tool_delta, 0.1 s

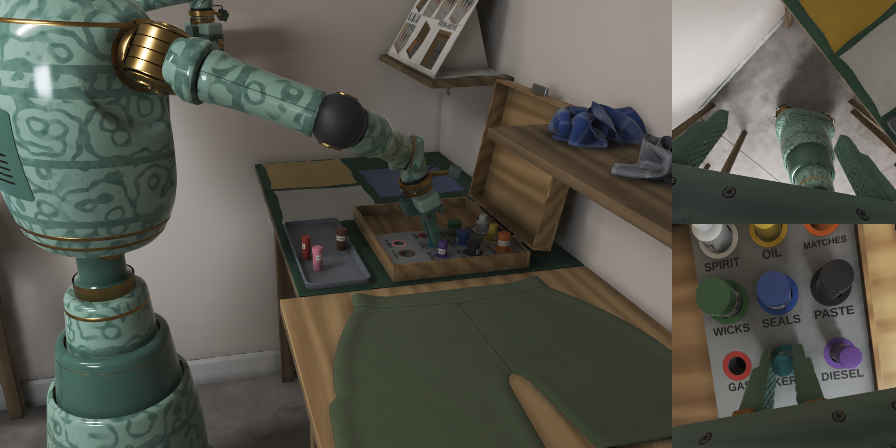R 207 576 1323, 33 94 10, 28 0 -96, 18. L -350 290 1806, 0 100 0, 72 0 -70, 110. Base. Camera 630, 0 38 92, 100 1 0

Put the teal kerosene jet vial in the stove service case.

R500500500500500500497 L500500500 B500500500
